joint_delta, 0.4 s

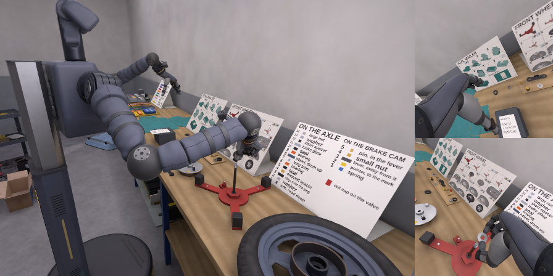R joints -11 61 33 88 93 -80 -24, 429 -531 168, -4 31 -95, 97 23 4, 11, tips 17 28 107, 18 63 108, 6 44 65, -10 42 58, -22 41 52. L joints 81 38 -61 106 56 -97 57, 573 148 319, 0 0 -100, -100 0 0, 96, tips 15 12 123, 21 -106 124, 4 -106 125, -13 -107 122, -28 -104 102. Torso joints 714. Base. Camera -177 -1019 523, 63 70 -34, 75 -66 2

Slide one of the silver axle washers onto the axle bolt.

R497501509470502487473497t499501499i500496498m500500500r500500500l501500501 B500500500
